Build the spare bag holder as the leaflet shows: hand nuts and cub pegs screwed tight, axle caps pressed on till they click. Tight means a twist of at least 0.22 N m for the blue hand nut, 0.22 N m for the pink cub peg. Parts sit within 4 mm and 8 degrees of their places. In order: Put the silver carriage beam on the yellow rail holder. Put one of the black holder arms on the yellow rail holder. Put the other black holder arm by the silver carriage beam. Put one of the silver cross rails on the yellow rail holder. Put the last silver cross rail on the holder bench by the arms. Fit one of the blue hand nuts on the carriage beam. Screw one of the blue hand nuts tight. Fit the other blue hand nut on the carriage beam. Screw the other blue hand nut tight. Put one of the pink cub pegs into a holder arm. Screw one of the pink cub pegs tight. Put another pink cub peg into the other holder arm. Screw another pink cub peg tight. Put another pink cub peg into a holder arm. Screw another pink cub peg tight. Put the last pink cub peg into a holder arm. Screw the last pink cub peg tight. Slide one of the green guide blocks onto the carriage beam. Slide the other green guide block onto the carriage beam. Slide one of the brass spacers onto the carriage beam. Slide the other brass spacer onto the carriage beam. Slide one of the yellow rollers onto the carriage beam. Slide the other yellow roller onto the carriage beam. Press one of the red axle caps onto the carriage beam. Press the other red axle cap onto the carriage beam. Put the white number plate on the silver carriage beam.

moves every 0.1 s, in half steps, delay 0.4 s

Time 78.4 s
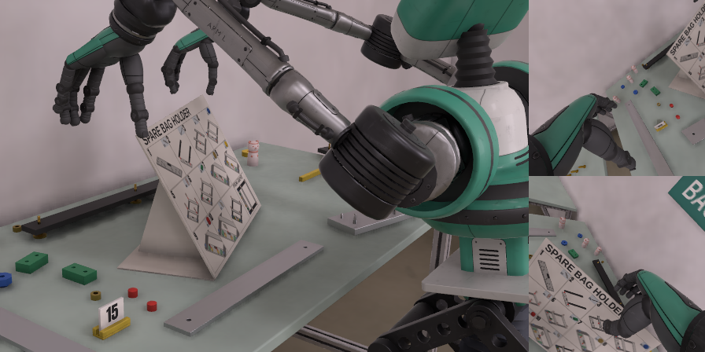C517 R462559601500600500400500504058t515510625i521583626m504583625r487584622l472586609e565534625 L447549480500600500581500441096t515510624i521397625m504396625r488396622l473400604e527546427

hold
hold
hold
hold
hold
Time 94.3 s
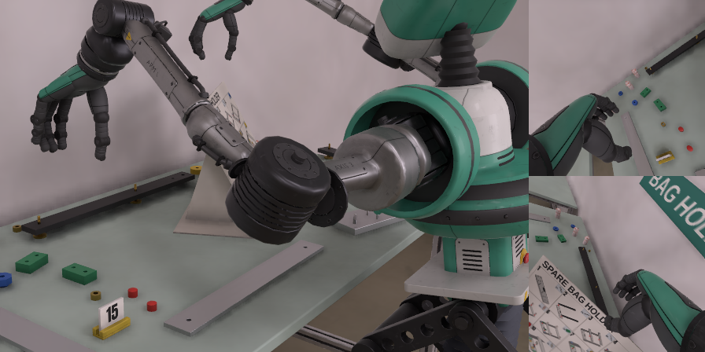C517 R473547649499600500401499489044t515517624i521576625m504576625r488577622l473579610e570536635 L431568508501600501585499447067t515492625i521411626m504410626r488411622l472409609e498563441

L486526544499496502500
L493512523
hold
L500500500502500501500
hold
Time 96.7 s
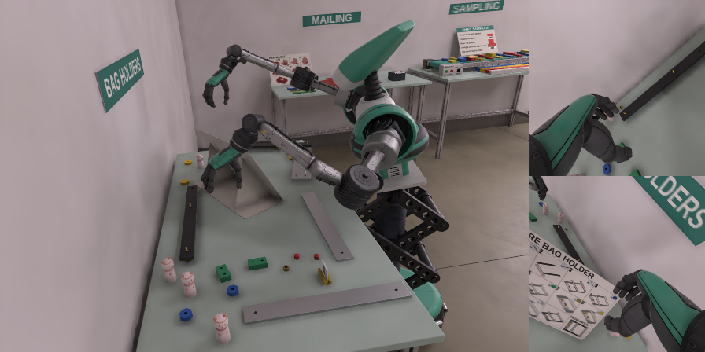C525 R446588630499600499418499443044t515517624i521576625m504576625r488577622l473579610e538576664 L460620501500600501600500500068t515495625i521412625m504412626r488411622l472409609e551613467

hold
L486510514500498500500
L472520528
L455534545500496500500
L442542555500494500500
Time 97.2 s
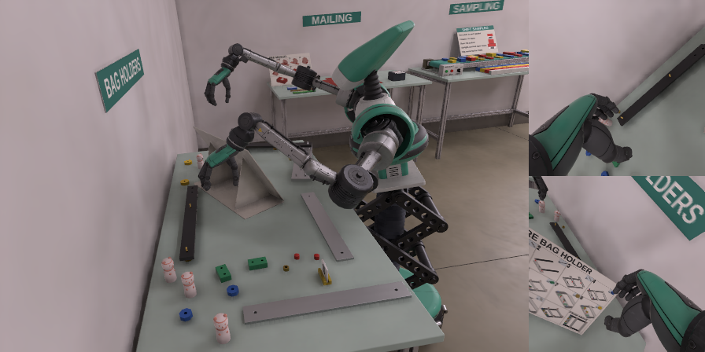C525 R447587633499600499417499444044t515517624i521576625m504576625r488577622l473579610e539575665 L458620504500600501600500498068t515495625i521412625m504412626r488411622l472409609e549612468

L436548561500494500500
L436548564500494500500
L436548563500494503500
L436550563500494503500
L436550561499494501500
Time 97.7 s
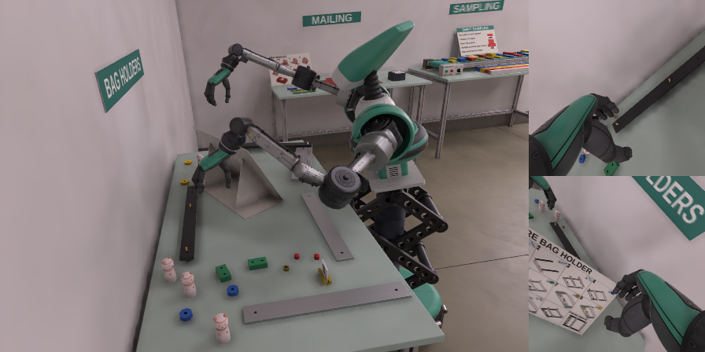C525 R446587633499600499417499444044t515517624i521576625m504576625r488577622l473579610e539575665 L450626511500600502600500501068t515495625i521412625m504412626r488411622l472409609e541616475

L438552559499494501500
L439554561500494503500
L442558558500494503500
L449558548500494503500
L460560537
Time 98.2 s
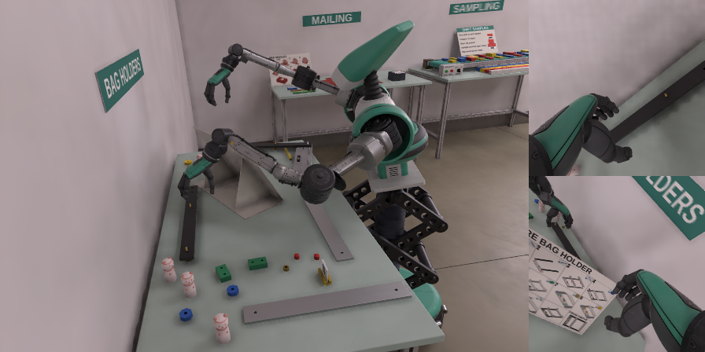C525 R446587633499600499417499444044t515517624i521576625m504576625r488577622l473579610e539575665 L432641529501600502600499507068t515495625i521412625m504412626r488411622l472409609e526620495

L479554521
L491542508
L499528499
L500518497
L500508500500498500500
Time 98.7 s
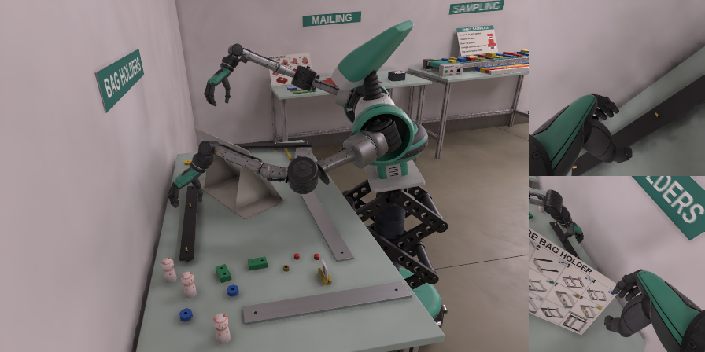C525 R446587633499600499417499444044t515517624i521576625m504576625r488577622l473579610e539575665 L420654541501600503599499511068t515495625i521412625m504412626r488411622l472409609e521621508

L500502500e500494497
hold
L501500499
hold
hold
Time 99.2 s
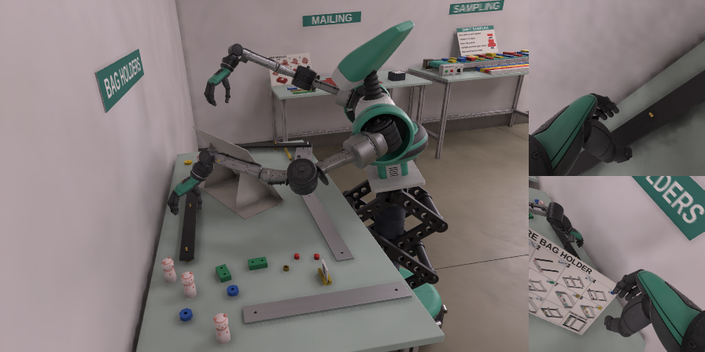C525 R446587633499600499417499444044t515517624i521576625m504576625r488577622l473579610e539575665 L419661542500600503599499512068t515495625i521412625m504412626r488411622l472409609e521624510

L500498500
hold
hold
L500498503
hold
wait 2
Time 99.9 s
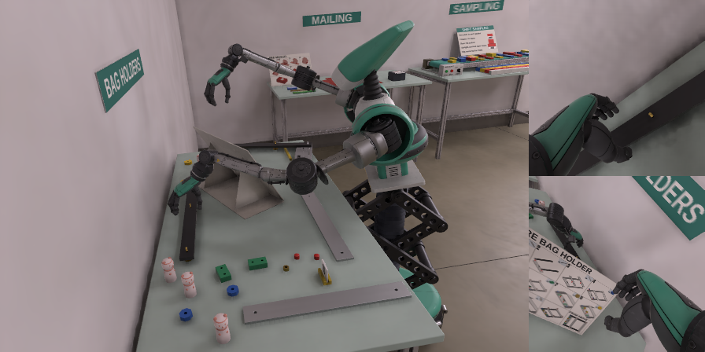C525 R446587633499600499417499444044t515517624i521576625m504576625r488577622l473579610e539575665 L419662542500600503599499512068t515495625i521412625m504412626r488411622l472409609e521623510

L501514501
L501530501500502500500
L501542501
L501542501
L501534501
L501522501
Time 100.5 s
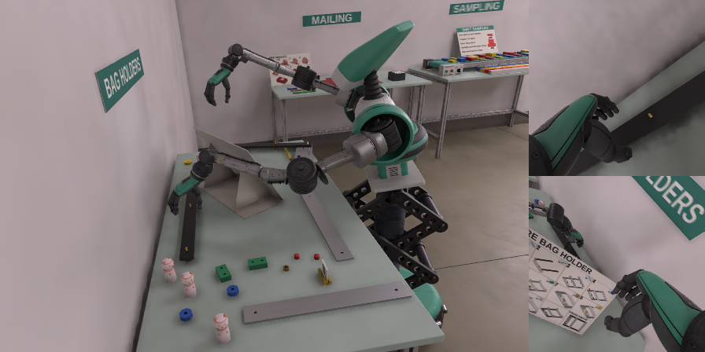C525 R446587633499600499417499444044t515517624i521576625m504576625r488577622l473579610e539575665 L419662542500600503599499512068t515495625i521412625m504412626r488411622l472409609e521623510

L500508500
L500504500
L500502500
hold
hold
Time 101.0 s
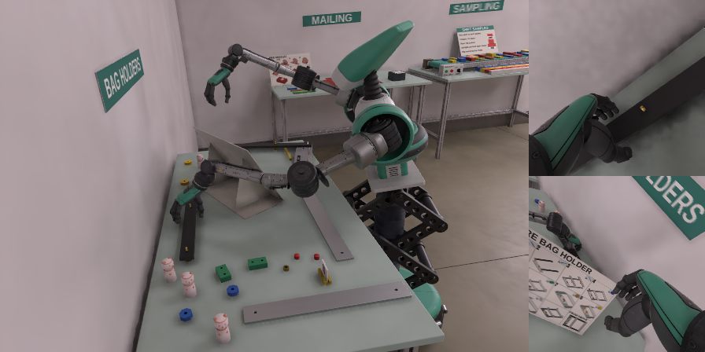C525 R446587633499600499417499444044t515517624i521576625m504576625r488577622l473579610e539575665 L419671543501600503599499512068t515495625i521412625m504412626r488411622l472409609e522626511

hold
Lt500496500i500507501m500506500r500505500l500506501
Lt500490500i500513501m500511500r500511500l500511501
Lt500490500i500513500m500512500r500512500l500511500
Lt500490500i500511500m500512500r500512500l500509499
Lt500491500m500506500r500505500l500503499
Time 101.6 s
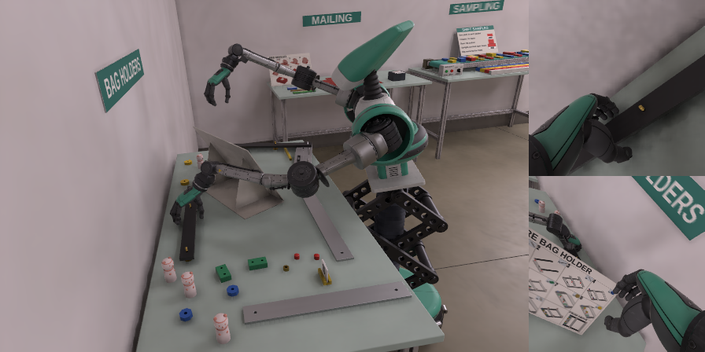C525 R446587633499600499417499444044t515517624i521576625m504576625r488577622l473579610e539575665 L419672543500600503599499512066t515494625i521413625m504413626r488412622l472411609e522627511

Lt500500499i500501500m500501500r500506500l500505500
Lt501488497i500507498m500503498r500505500l500505500
Lt502473493i499515496m500507497r500504499
Lt503464489i499519495m500509497r500505499
hold
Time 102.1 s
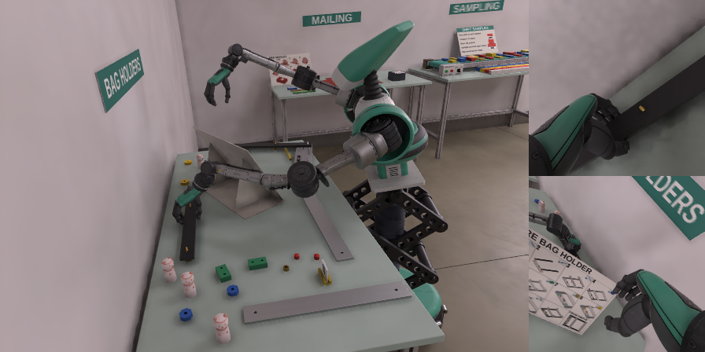C525 R446587633499600499417499444044t515517624i521576625m504576625r488577622l473579610e539575665 L419672543500600503599499512042t515483625i521426626m504426626r488426622l472424609e522627511

Lt503464489i500521494m500511497l500504500
Lt503467490i500520495
Lt502470492i500519496m501510498
Lt502473493i499516496m501508498
Lt501476495i499514497r501504499
R500504489500498500500 L500496500t501481496i499512497m500506498r501503499
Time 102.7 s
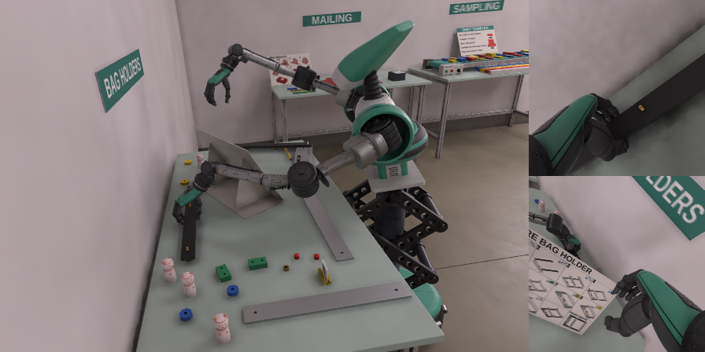C525 R446587633499600499417499444044t515517624i521576625m504576625r488577622l473579610e539575665 L419672543500600503599499511039t515482624i521428625m504427625r487428622l472431609e522627511

R499510470500496500500 L501490499t500483497i500511498m500505499r500503499
R500518446500492500500 L501480499t500484497i500510498r500502499
R502524428500490500500 L500468500
R503528415500488500500 L501454499t500481497
R504530411500488500500 L507436493
R504530414500488500500 L518424476t500480496i500511498
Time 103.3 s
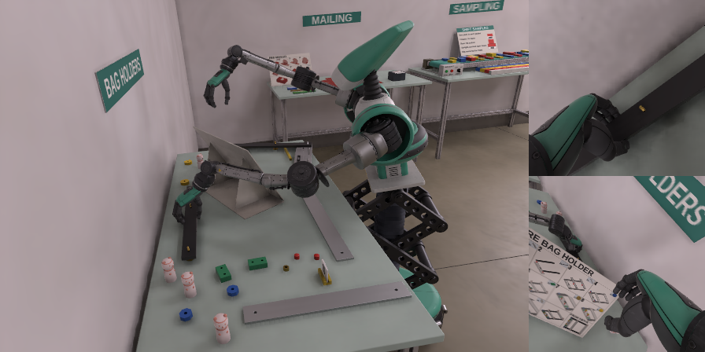C525 R446590627499600499419499442044t515517624i521576625m504576625r488577622l473579610e538576663 L419671542501600503599499512040t515483624i521428626m504428625r487428621l472433609e522626511

R504530414500488500500e490508467 L535420456
R504528414500488500500 L547424439r500502500
R504526417500490500500 L552428431t500482496e533488422
R504524428499492501500 L554434427e534484424
R503518446499494501500 L555436425t500483497i499510498
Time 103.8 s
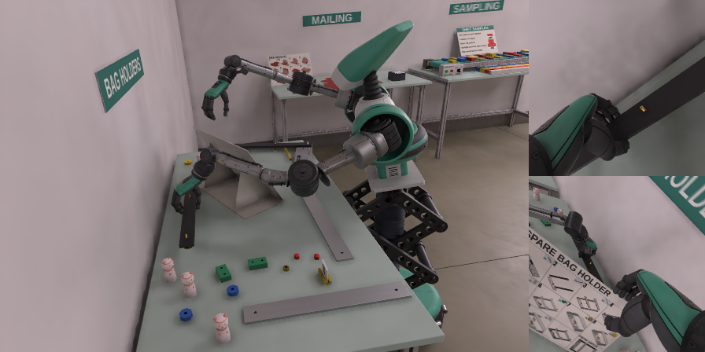C525 R447597608500600500425500434044t515517624i521576625m504576625r488577622l473579610e535580658 L421658539500600503599500511040t515483624i521428626m504428626r488428621l472433609e522624508

R501512467499494501500 L557438427
R501504482 L557438427t501482497
R503502489 L558440425
L557440424
L557440424
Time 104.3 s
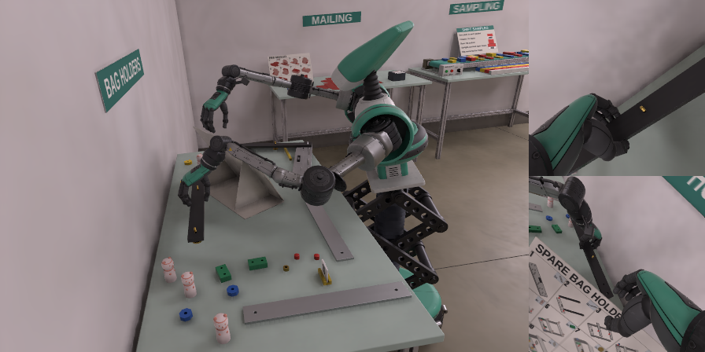C525 R447603589500600499431499428044t515517624i521576625m504576625r488577622l473579610e532582647 L435640520499600502599500511040t515483624i521428626m504428626r488428622l472433609e532620486

L557440424
L558440425
L557440424
L557438424
L557440424
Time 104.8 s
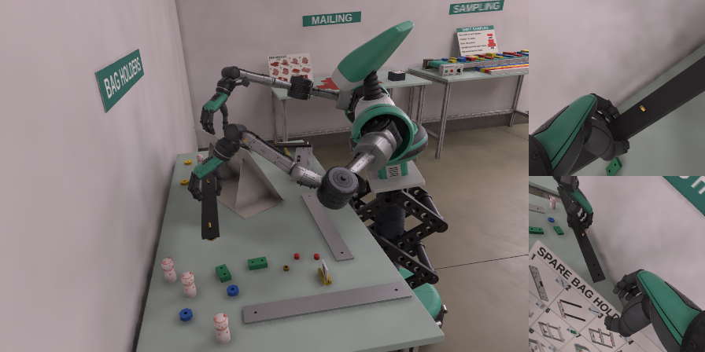C525 R448604587500600499431499428044t515517624i521576625m504576625r488577622l473579610e532582646 L448627502499600502599500511040t515483624i521428626m504428626r487428622l472433609e542616474

L557440427
L557440427500500500500t499483497
L554442429
L551448435
L541458448
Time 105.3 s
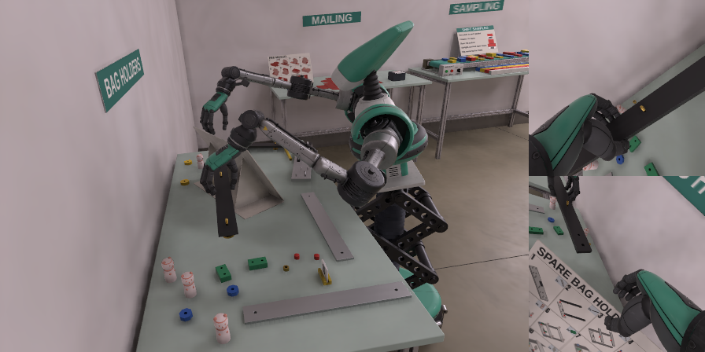C525 R448604587500600499431499428044t515517624i521576625m504576625r488577622l473579610e532582646 L462613483499600501599500511040t516483624i521428626m504428626r487428622l472433609e555609464

R500500500 L530468462
R500500500 L520476475
L513484484
L509490492
hold
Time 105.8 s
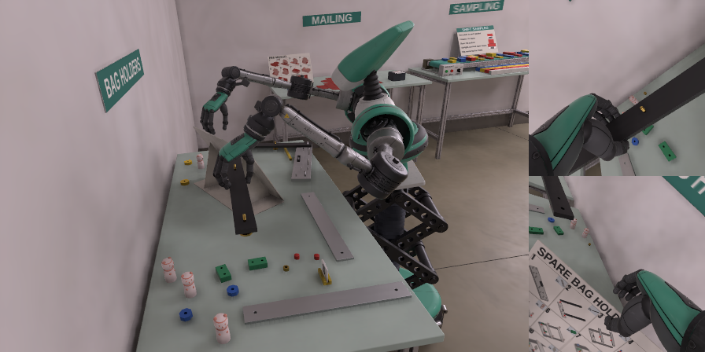C525 R448603587499600499431499428044t515517624i521576625m504576625r488577622l473579610e532582646 L474601467499600501599501511040t515483624i521428626m504428626r487428622l472433609e567601459

hold
hold
L503496500
hold
R503498503
hold
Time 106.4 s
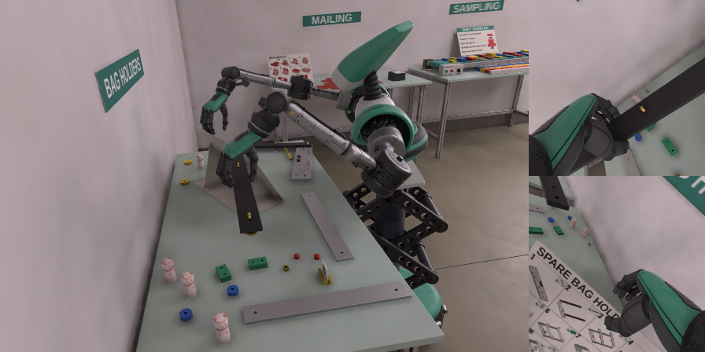C525 R447604587500600499431499428044t515517624i521576625m504576625r488577622l473579610e532582646 L476599464499600501599501511040t515483624i521428626m504428626r487428622l472433609e569599458

R503498503
hold
hold
hold
R504514501t500502500i500499500r500498500l500498500
R504530501503500500500t500508499i500496499m500498500
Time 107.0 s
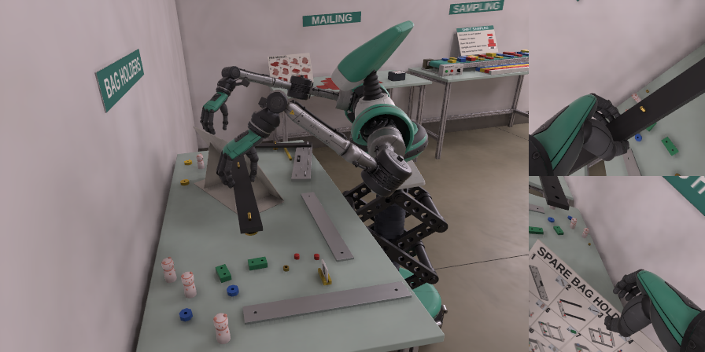C525 R448604588499600499431499428044t515517624i521576625m504576625r488577622l473579610e532582647 L476599464499600501599501511040t515483624i521428626m504428626r487428622l472433609e569599458

R504546501t500502500i500499500m500499500
R504550501t500507499i500496500m500498500
R503542503t500497500i500501500m500499500 L501496501
R501526501
R501512501t500496501
R501506499
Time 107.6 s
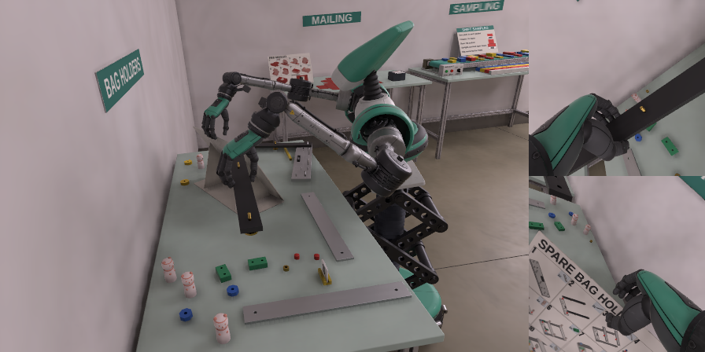C525 R448610588500600501431500428038t515522624i521574625m504575625r488575622l473577610e532585649 L476599464499600501599501511040t515483624i521428626m504428626r487428622l472433609e569599458

Lt501483497
hold
hold
Rt500506500i500496500m500496500r500495500l500497500
hold
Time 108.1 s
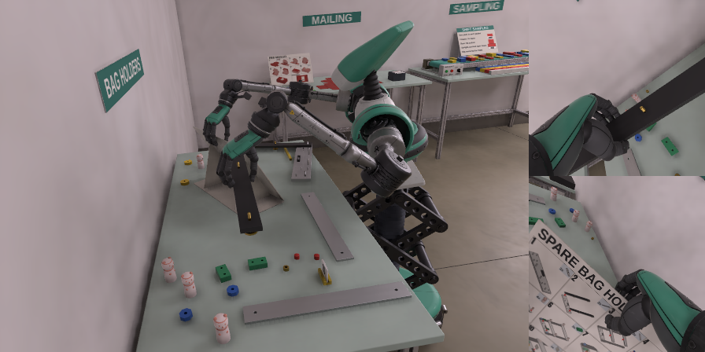C525 R448616588500600500431500428040t515519624i521575625m504574625r488575622l473577610e531588652 L476599464499600501599501511040t515483624i521428626m504428626r487428622l472433609e569599458

Rt500505500i500496500m500496500r500495500l500497500
Rt500504500i500496500m500496500r500495500l500496500
Rt500504500m500496500r500495500
Rt500504500i500496500m500496500r500495500l500496500
Rt500505500i500497500m500496500r500495500l500495500
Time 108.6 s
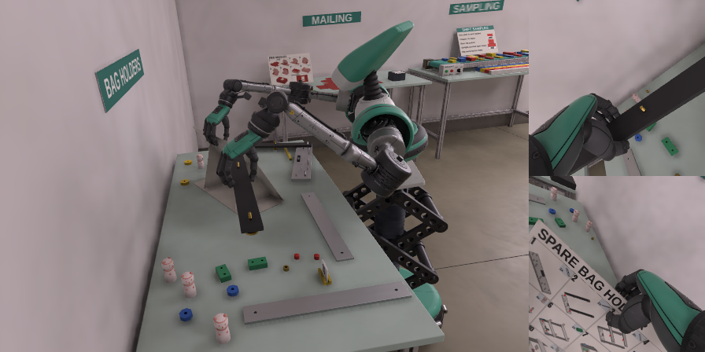C525 R448616588500600500431500428031t515525624i521571625m504570625r488570622l473574610e531588652 L476599464499600501599501511040t515483624i521428626m504428626r487428622l472433609e569599458

Rt500504500i500496500m500496500r500495500l500495500
Rt500504500i500496500m500496500r500495500l500494500
Rt500505500i500496500m500496500r500495500l500494500
Rt500505500i500496500m500496500r500495500l500494500
Rt500505500i500496500m500496500r500495500l500494500
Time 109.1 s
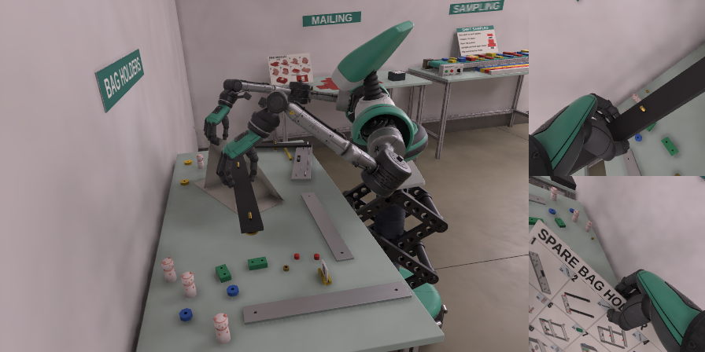C525 R448616588500600500431500428020t515531625i521566625m504564625r488563622l473568610e531588652 L476599464499600501599501511040t515483624i521428626m504428626r487428622l472433609e569599458

Rt500505500i500496500m500496500r500495500l500494500
Rt500500499i500496500m500496500r500495500l500494499
Ri500496500m500495500r500497500l500497499
Ri500496500m500495500r500499500l500500499
Ri500499500m500498500r500499500l500499500
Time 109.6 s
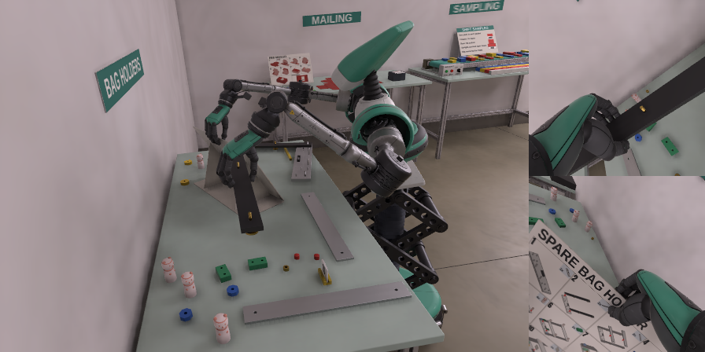C525 R448616588500600500431500428007t515536625i521560625m504558625r488555622l473558610e531588652 L476599464499600501599501511040t515483624i521428626m504428626r487428622l472433609e569599458

Rt501515495i500494497m500499498r500498499l501500500
Rt503529488i499487494m500495497r501496498l500499500
Rt505537481i499482491m500492495l500498499
R501498501t504534482i499483492r501495498
Ri500482492m501491495r501494497
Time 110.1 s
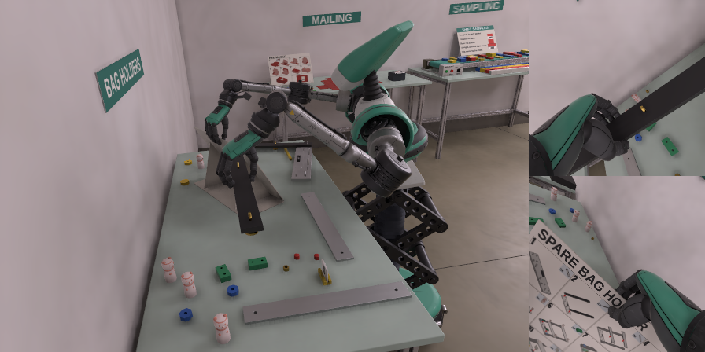C525 R448616588500600500431500428004t515535624i521556625m504552625r488551622l472555609e531588652 L476599464499600501599501511040t515483624i521428626m504428626r487428622l472433609e569599458

hold
R501498501499500501500l501498500
hold
R503498503
R507496504t504532483l501497499
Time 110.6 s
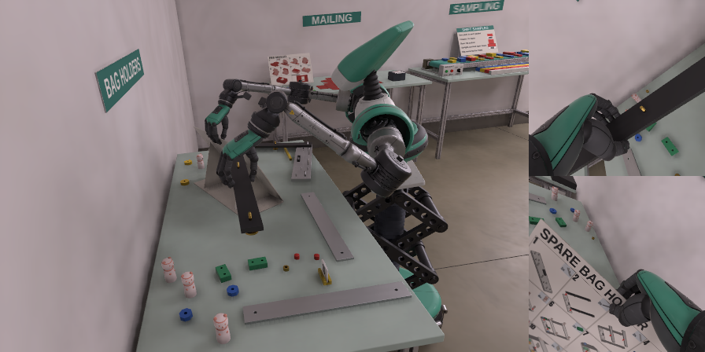C525 R448616588500600501431501427000t515541623i516554624m504552624r488551621l472555609e531588651 L476599464499600501599501511040t515483624i521428626m504428626r487428622l472433609e569599458

R513490510e507492524
R521486516
R530480524
R540478528
R545474534t503531483i503481491l500499500
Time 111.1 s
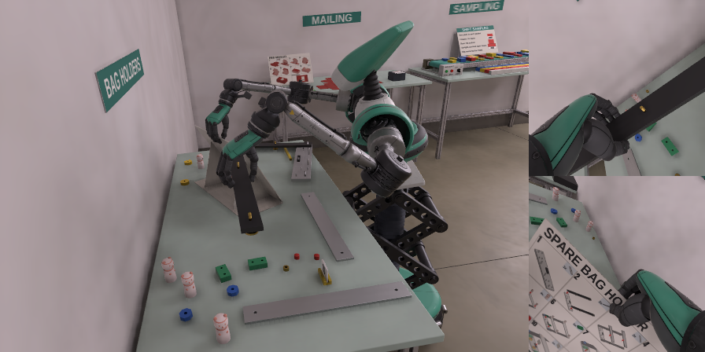C525 R450615589500600501432501427000t515541623i517554624m504552624r488550621l472553609e532588653 L476599464499600501599501511040t515483624i521428626m504428626r487428622l472433609e569599458

R549474535
R548478534
R542482531i500481491r500497499
R532486524 Lt500483497i500511497
R521490516
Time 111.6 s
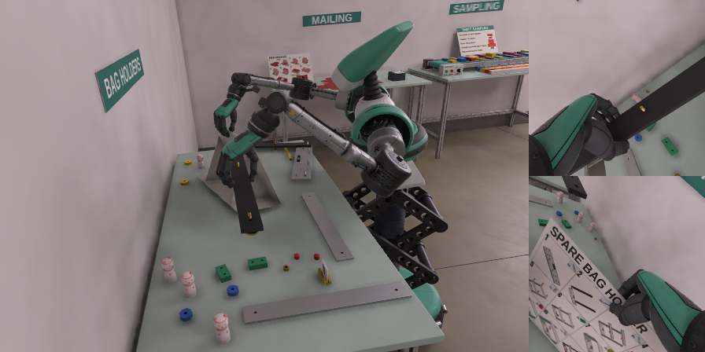C525 R459610596500600500431500427000t517542623i519555624m504552624r488549621l472552609e536586667 L476599464499600501599500511040t515483624i521428626m504428626r487428622l472433609e569599458

R511494509t500530484i498483492r500498499l501499500
Lt500481497r500503499
Lt500480496i500512497
Rt498531483i496484493
R503498500
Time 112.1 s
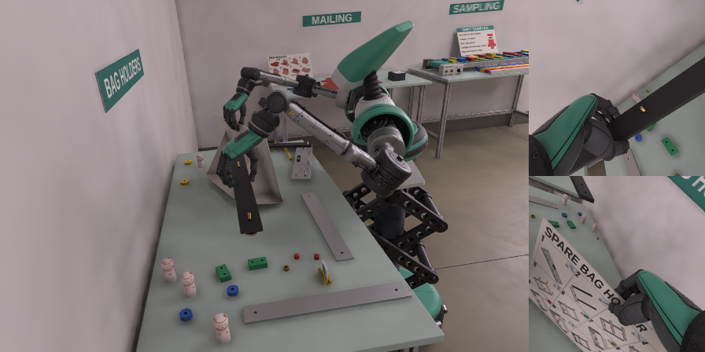C525 R466608601499600500431500427000t518541623i522554625m504551624r488548621l472552609e540586674 L476599464499600501599501511040t515483624i521428626m504428626r487428622l472433609e569599458

R503494500 Lr500502500
R503488500
R501478501e501486496
R501470501e503480494
R503460500
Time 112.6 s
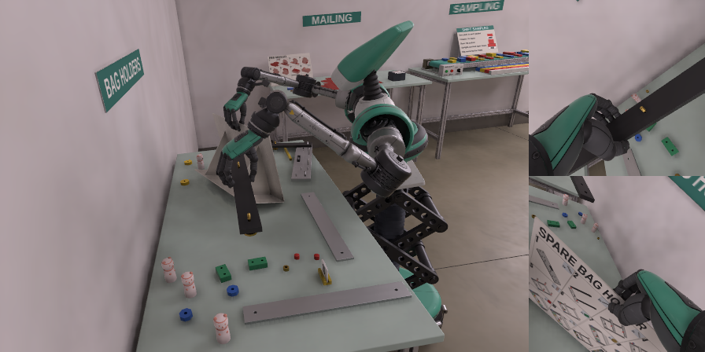C525 R466608601500600500431500427000t518541623i524554625m504551624r487549621l473551609e540586674 L476599464499600501599501511040t515483625i522428625m504428626r487428621l472433609e569599458

R503448500
R506442492t497531483i495484492
R510436479
R521444459500502500500i498482491
R530460442500504500500i503479490m501491495r501497499
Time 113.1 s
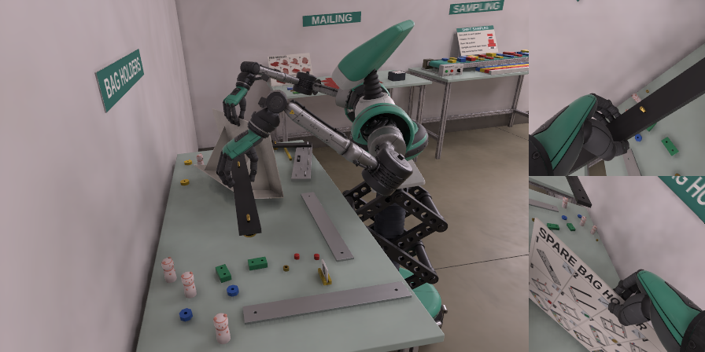C525 R466600601500600500431500427000t518541623i524554625m504551624r487549621l473551609e540582672 L476599464499600501599500511040t515483624i522428625m504428626r487427622l472433609e570598458

R536476431500504500500
R536484428500504500500e499474470 Lt502481497r501503499
R536490428500504500500t498530484i499480490m500491496r501496498
R536496428500506500500
R537496427
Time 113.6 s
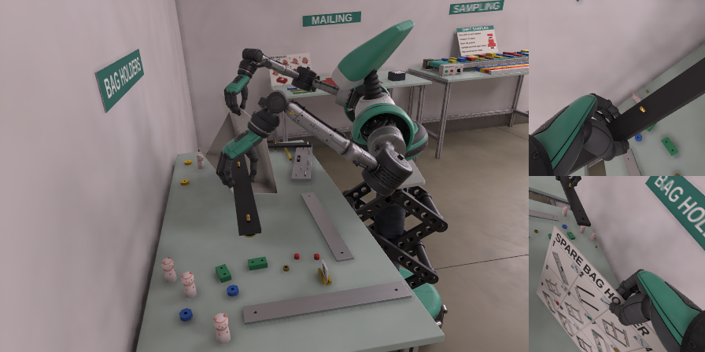C525 R471589592500600500430500429000t517542623i520555625m505551624r488547620l473551609e539577667 L476599464499600501599501511040t515483624i522428625m504428626r487427622l472433609e570598458

R537498427499504501500
R537500427499504501500
R536502428500504500500 Lt500482497i499510498r500501500
R534510429500504500500e499484459
R533518431500504500500
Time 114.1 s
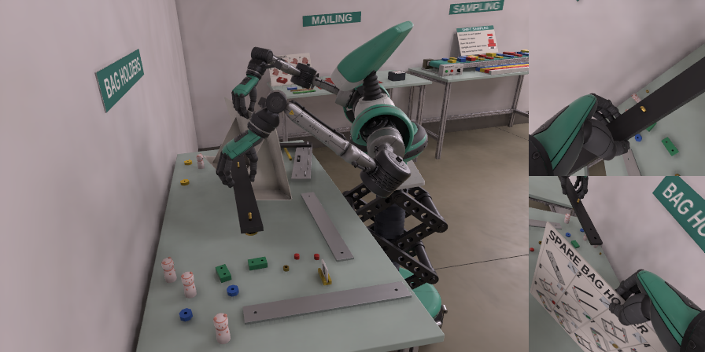C525 R480588573500600501427501431000t517541623i521555625m504551624r489547620l473551609e538572658 L476599464499600501599501511040t516483625i522428625m504428625r488428621l472433609e569599458

R528526446499504501500
R518534468 Lm500504499r500502499
R507532490
R503526500500500500500t497530484r500495497 Lt500483497
R500518503 Lr500501500
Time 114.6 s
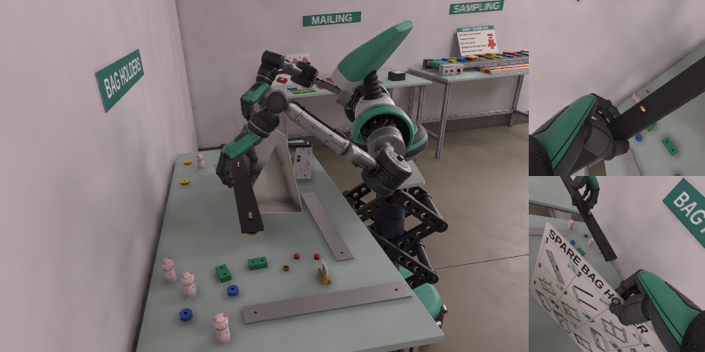C525 R488591555500600501425501434000t516541623i521554625m504551624r488548621l473551609e537568648 L476598464499600501599501511040t516483625i521428626m504428626r488428622l472433609e569599458

R503510500
R503504500
hold
hold
hold
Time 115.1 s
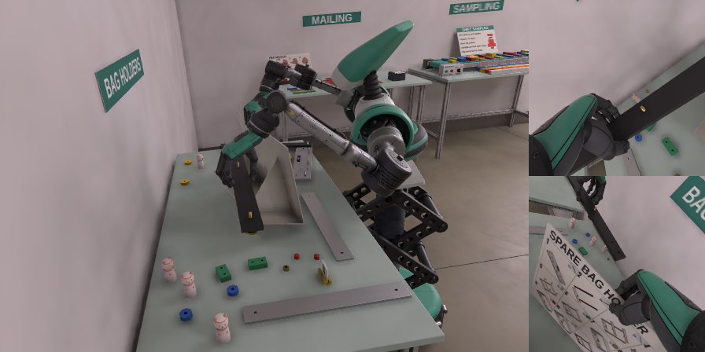C525 R489599552500600500424500435000t516541623i521554625m504551624r487547620l473551609e536571647 L476599464499600501599501511040t515483625i521428626m504428626r488428621l472433609e569599458

R501506501500496500500
R501516501499492501500
R501524501499488501500t496530484r502495497
R500526503500488500500
R500524503
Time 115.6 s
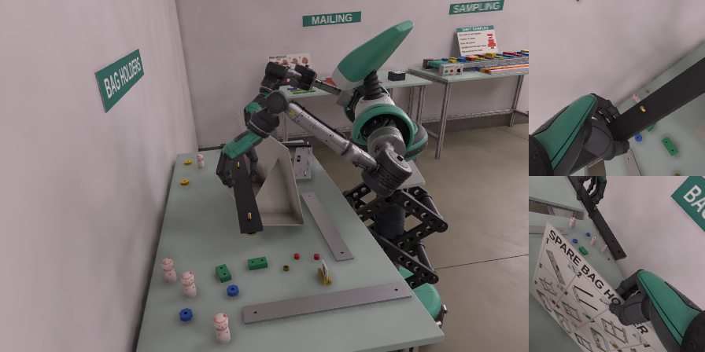C525 R489600552500600500424500435000t516541623i521554625m504551624r487547620l473551609e536571647 L476599464499600501599501511040t515483625i521428626m504428626r488427621l472433609e569599458

R503520503
R503512500e501500504
R501506499
R493504496
R483502491
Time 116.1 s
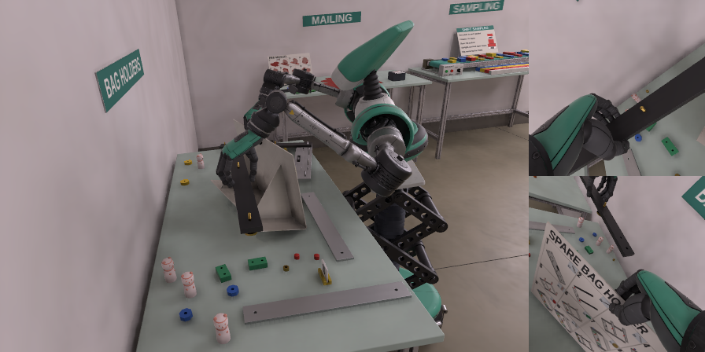C525 R489606553500600500430500429000t516541623i521554625m504551624r489547620l473551609e534576649 L476599464499600501599500511040t515483625i521428626m504428626r488427621l472433609e569599458

R473506484
R465508479
R459512476
R455516474
R458518474500500503500
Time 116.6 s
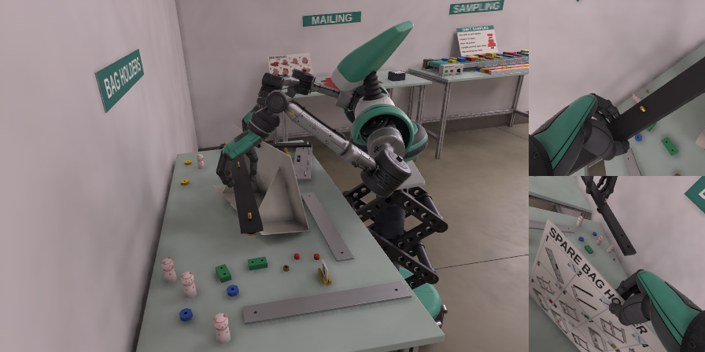C525 R487609551500600500430500429000t516541623i521554625m504551624r489547620l473551609e534576648 L476599464499600501599501511040t515483625i521428626m504428626r488427621l472433609e569599458

R459520476
R465520479
R470520482
R479516487t495529485i499481491r501492495
R486512491
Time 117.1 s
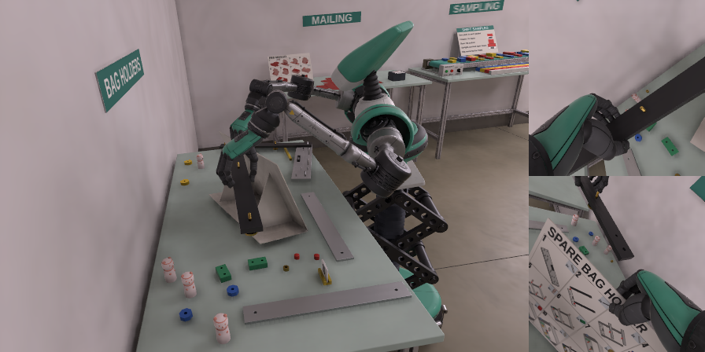C525 R476612544500600500430500429000t516541623i521554625m504551625r489548621l473551609e532580637 L476599464499600501599501511040t515483625i521428626m504428626r488427621l472433609e569599458

R493508496
Ri500479490l501498499
hold
hold
R503502503t496515494i499489496m500496498r500496498l501499500
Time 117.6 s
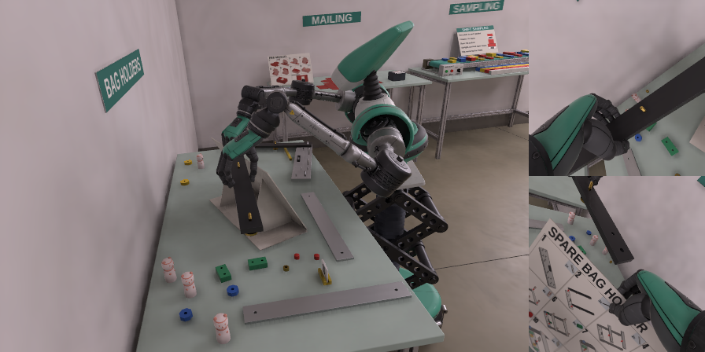C525 R470616541501600500430501429000t516541623i519555625m504551625r488549621l472552609e532583628 L476599464499600501599501511040t515483625i521428626m504428626r488427621l472433609e569599458

R507502504t499500500i499500500m500500501r500500501l499500500
Rt500499500i499501500m500501500r500501500l500501500
R503502503t500499500i500501500m500501500r500501499l500502500
R501498501t499498500i500501499m500502499r500503500l499502500
R501494501t499498499i500501499m500503499r500503500l499502500
R501488501t499491500i500508500m500511500r500512500l500509500
